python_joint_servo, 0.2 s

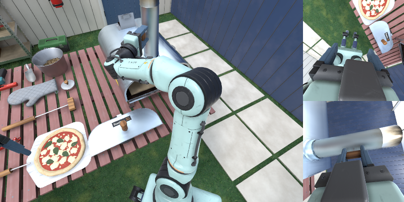R joints 5 -10 -19 109 -116 77 24, 201 -622 441, -9 -100 0, 3 0 100, 42. L joints -55 26 -9 49 -18 112 39, 296 -20 442, 0 0 -100, 0 -100 0, 94. Torso joints 260. Camera -20 -68 791, 19 -55 -82, -95 -32 0
right.servo_j([0.087, -0.176, -0.329, 1.903, -2.022, 1.341, 0.427])
right.gripper.move(0.042)
left.servo_j([-0.955, 0.458, -0.152, 0.851, -0.315, 1.962, 0.682])
left.gripper.move(0.094)
torso.move(0.260)

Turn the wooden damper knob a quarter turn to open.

right.servo_j([0.088, -0.174, -0.331, 1.904, -2.024, 1.340, 0.424])
right.gripper.move(0.070)
left.servo_j([-0.955, 0.459, -0.152, 0.849, -0.315, 1.963, 0.682])
